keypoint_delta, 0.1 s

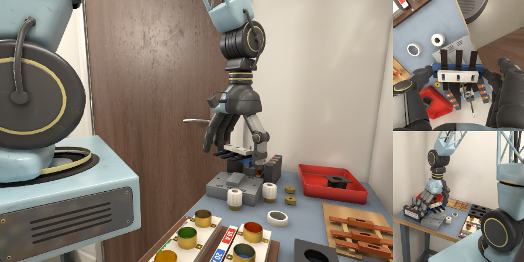R 108 152 556, -1 100 2, -55 -2 83, 110, tips 0 -69 176, 30 95 176, 0 65 178, -30 100 175. Camera 264, 0 17 99, 100 0 0

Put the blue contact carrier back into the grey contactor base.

R502482503488499510512499490t500516501i500500500m500476500r500500499
